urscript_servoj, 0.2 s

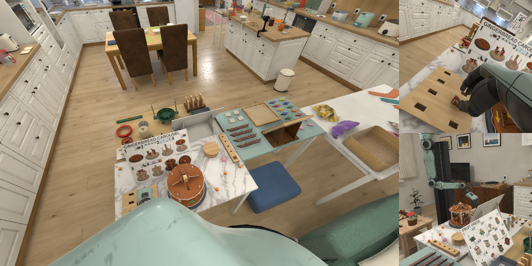R joints -106 -5 94 -17 -54 45, -29 462 102, -16 6 -98, 34 94 0, 25, tips 19 34 148, 31 78 150, 8 79 149, -13 48 80. Torso joints 842. Base. Head 54 50. Camera 75 62 1038, 38 52 -77, 81 -59 0
servoj([-1.8516, -0.0944, 1.6485, -0.2968, -0.9488, 0.7809])
rq_move(200)
set_thumb([0.019, 0.034, 0.148])
set_index([0.031, 0.078, 0.150])
set_middle([0.008, 0.079, 0.149])
set_ring([-0.013, 0.048, 0.080])
set_torso([0.842])
set_base([0.000, 0.000, 0.0000])
set_head([0.9379, 0.8733])

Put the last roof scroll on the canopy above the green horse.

servoj([-1.8514, -0.0892, 1.6073, -0.3045, -0.9145, 0.7937])
rq_move(199)
set_base([0.000, 0.000, -0.0002])
